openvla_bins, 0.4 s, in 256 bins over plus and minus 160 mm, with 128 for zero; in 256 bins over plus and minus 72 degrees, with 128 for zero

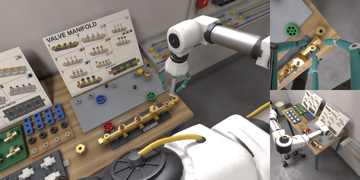R 154 9 797, 3 59 81, 73 54 -42, 48, tips 0 -30 199, 26 15 200, -26 15 200. Base. Camera 769, -3 -59 -81

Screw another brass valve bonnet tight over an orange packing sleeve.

142 130 149 126 104 95 69 128 128 128 128 128 128 128 128 128 128 128 128
